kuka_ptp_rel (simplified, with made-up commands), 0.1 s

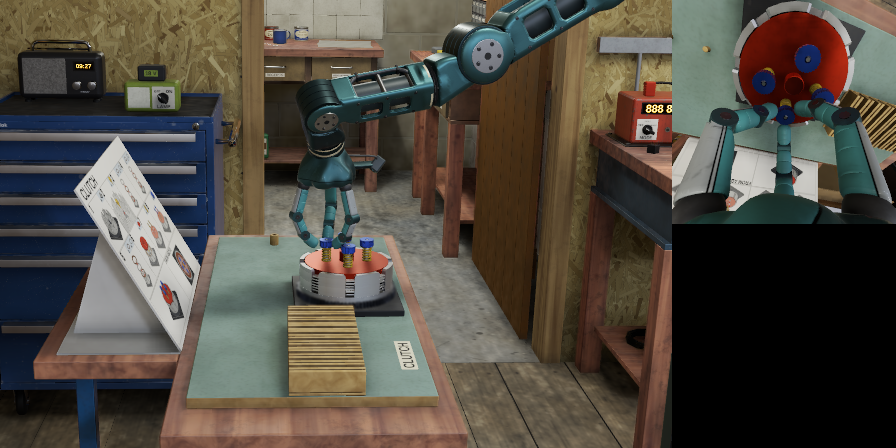R joints -16 52 28 -36 -97 -66, 593 79 123, 0 0 -100, 13 99 0, 25, tips 0 -18 151, 20 11 151, -19 11 152. Torso joints 839. Base. Camera 555 1655 597, 1 -96 -27, -100 -2 2

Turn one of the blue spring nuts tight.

PTP_REL {A1 -0.03, A2 -0.36, A3 0.91, A4 -0.03, A5 -0.46, A6 -0.30}
GRIP(25.1)
SET_index({index_x 0.6, index_y 0.1, index_z 1.0})
